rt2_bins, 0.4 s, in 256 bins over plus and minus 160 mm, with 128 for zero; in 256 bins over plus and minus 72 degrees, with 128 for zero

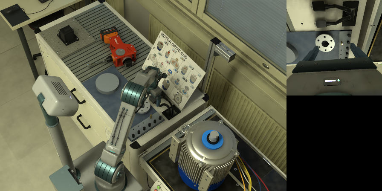R 531 251 149, 0 -1 -100, 3 -100 1, 107. Base. Camera -273 -620 1798, 38 45 -81, 78 -63 2

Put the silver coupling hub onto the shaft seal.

0 109 161 87 129 128 131 1 128 128 128
